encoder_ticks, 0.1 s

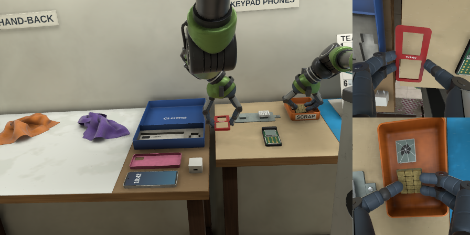R joints 26 5 73 47 -62 68, 546 -369 23, 34 -16 -93, -49 -87 -4, 25, tips 0 -21 129, 12 21 131, -12 21 131. L joints -21 25 55 40 -88 77, 535 -34 66, 0 0 -100, -50 -87 0, 43, tips 0 29 145, 12 -31 146, -12 -31 146. Torso joints 748. Base. Camera -411 524 573, 84 -35 -40, -42 -90 -9
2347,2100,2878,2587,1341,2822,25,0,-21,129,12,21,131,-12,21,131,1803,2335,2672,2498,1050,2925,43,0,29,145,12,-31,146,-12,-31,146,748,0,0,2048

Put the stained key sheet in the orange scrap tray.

2347,2096,2891,2583,1334,2831,10,0,-17,128,12,18,130,-12,18,130,1803,2335,2672,2498,1050,2925,28,0,-6,131,12,1,134,-12,1,134,748,0,0,2048
